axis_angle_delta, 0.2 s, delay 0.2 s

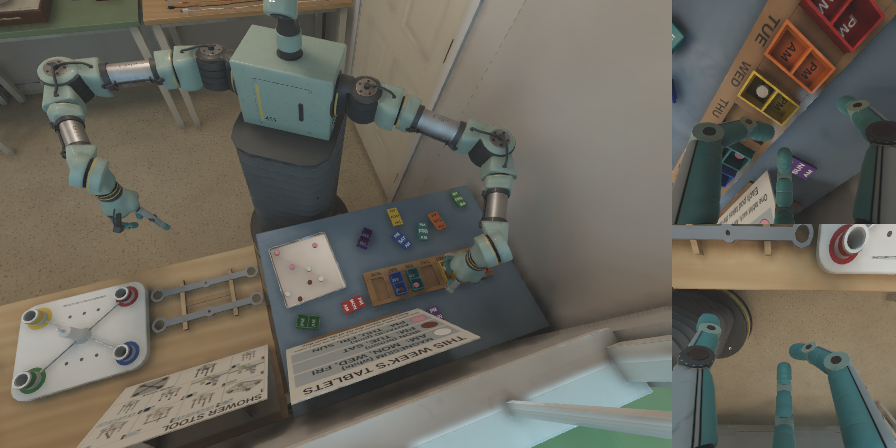R 443 -365 99, 0 0 -100, 1 -100 0, 62, tips 0 -85 146, 13 8 147, -14 8 147. L 373 607 64, 0 0 -100, -11 99 0, 60, tips 0 73 146, 18 -10 133, -18 -10 133. Base. Camera 759 252 959, -47 -4 -88, -22 97 7

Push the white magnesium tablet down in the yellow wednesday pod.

right position: 0.0 0.0 0.0; gripper: 6.1; thumb: 0.0 0.1 0.0; index: 0.0 0.0 0.0; middle: 0.0 0.0 0.0
left position: 1.4 0.4 0.0; rotation: 0.00 0.00 1.00 57.9; gripper: 6.0; thumb: 0.0 0.0 0.0; index: -0.1 0.0 0.0; middle: 0.0 0.0 0.0
base: 0.0 0.0 0.0
